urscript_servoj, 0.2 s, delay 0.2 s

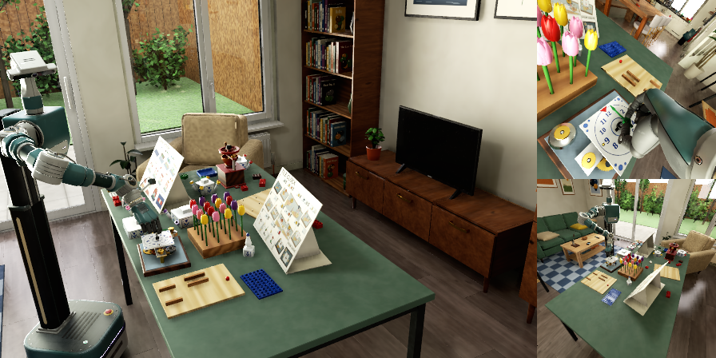R joints 88 37 -120 101 39 -67 128, 584 -142 877, 11 14 -98, 79 -61 0, 3, tips 17 34 106, 18 59 108, 7 44 66, -10 42 59, -21 41 53. Torso joints 753. Base. Camera 1376 -1700 1787, -19 90 -38, 98 19 -4
servoj([1.5349, 0.6545, -2.1001, 1.7645, 0.6792, -1.1702, 2.2275])
rq_move(248)
set_thumb([0.017, 0.034, 0.106])
set_index([0.018, 0.059, 0.108])
set_middle([0.007, 0.044, 0.066])
set_ring([-0.010, 0.042, 0.059])
set_little([-0.021, 0.041, 0.053])
set_torso([0.753])
set_base([0.000, 0.000, 0.0000])

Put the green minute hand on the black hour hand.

servoj([1.5167, 0.6463, -2.1100, 1.7459, 0.6570, -1.1493, 2.2429])
rq_move(255)
set_thumb([0.017, 0.035, 0.104])
set_index([0.019, 0.055, 0.107])
set_ring([-0.010, 0.042, 0.058])
set_torso([0.754])
